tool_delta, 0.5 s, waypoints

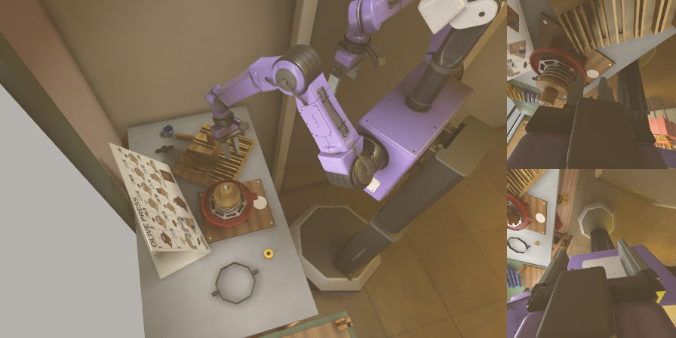R 276 653 701, 0 100 0, 70 0 71, 94. L -58 914 619, 17 92 -34, 78 8 62, 29. Base. Camera 1085, 2 86 52, 100 -2 0

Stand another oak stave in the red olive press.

R500500500500500500500 L629525470486530454500 B500500500
